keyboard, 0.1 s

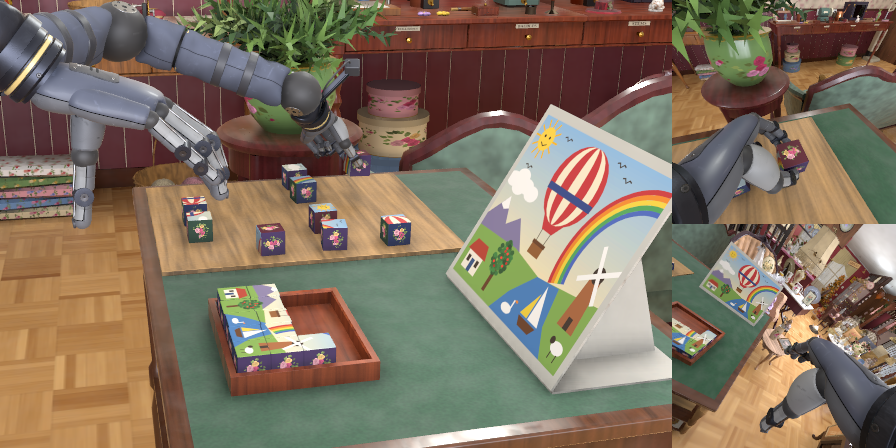R -159 265 773, 20 98 5, 95 -21 24, 96, tips 15 -12 123, 21 106 124, 4 106 125, -13 107 122, -28 104 102. L 38 492 1683, 57 81 16, 27 0 -96, 36, tips 15 -19 125, 23 -70 126, 7 -70 125, -10 -40 63, -21 -39 57. Camera 578, 1 35 94, 100 -2 0

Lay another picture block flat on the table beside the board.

L> a5 r4 s17 k1 e2 j3 x15 little 0 -1 -1
